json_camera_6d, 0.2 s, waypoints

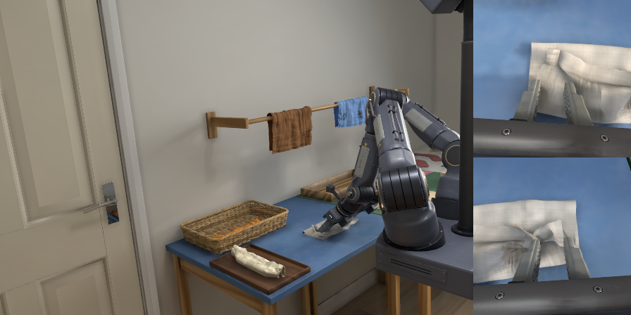R 465 232 1643, -38 63 68, 76 -20 61, 28. L 335 265 1537, -38 64 67, 76 -20 62, 28. Base. Camera 631, -9 -98 -20
{"right": {"position": [0.465, 0.232, 1.643], "rotation": [-0.521, -0.752, 0.405, 0.764, -0.199, 0.613], "gripper": 0.028}, "left": {"position": [0.335, 0.265, 1.537], "rotation": [-0.529, -0.746, 0.405, 0.758, -0.201, 0.620], "gripper": 0.028}, "base": [0.000, 0.000, 0.000]}

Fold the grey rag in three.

{"right": {"position": [0.467, 0.233, 1.642], "rotation": [-0.498, -0.788, 0.361, 0.764, -0.202, 0.612], "gripper": 0.028}, "left": {"position": [0.336, 0.266, 1.536], "rotation": [-0.503, -0.787, 0.356, 0.758, -0.204, 0.619], "gripper": 0.028}, "base": [0.000, 0.000, 0.000]}
